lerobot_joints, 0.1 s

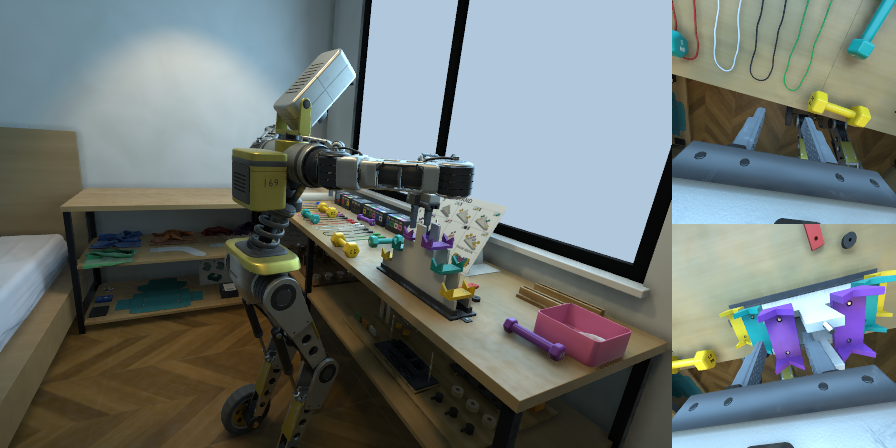R joints 95 63 -90 117 -86 92 66, 387 -255 201, 0 1 -100, -20 -98 -1, 52. L joints 115 58 -114 108 -79 83 39, 420 270 211, 0 0 -100, -14 -99 0, 52. Torso joints 410. Base. Camera -482 -937 471, 59 77 -25, 80 -59 8
{"right_j1.pos": 94.5, "right_j2.pos": 62.9, "right_j3.pos": -90.2, "right_j4.pos": 117.2, "right_j5.pos": -86.2, "right_j6.pos": 92.2, "right_j7.pos": 66.0, "right_grip.pos": 47, "left_j1.pos": 114.7, "left_j2.pos": 58.3, "left_j3.pos": -114.1, "left_j4.pos": 108.5, "left_j5.pos": -78.7, "left_j6.pos": 83.4, "left_j7.pos": 38.9, "left_grip.pos": 47, "t1.pos": 410.3, "forward.pos": 0.0, "left.pos": 0.0, "turn_left.pos": 0.0}

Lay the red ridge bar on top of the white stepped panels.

{"right_j1.pos": 101.7, "right_j2.pos": 62.0, "right_j3.pos": -89.9, "right_j4.pos": 115.3, "right_j5.pos": -80.3, "right_j6.pos": 96.8, "right_j7.pos": 65.5, "right_grip.pos": 47, "left_j1.pos": 114.9, "left_j2.pos": 58.3, "left_j3.pos": -114.0, "left_j4.pos": 108.5, "left_j5.pos": -78.6, "left_j6.pos": 83.6, "left_j7.pos": 38.8, "left_grip.pos": 47, "t1.pos": 408.7, "forward.pos": 0.0, "left.pos": 0.0, "turn_left.pos": 0.0}
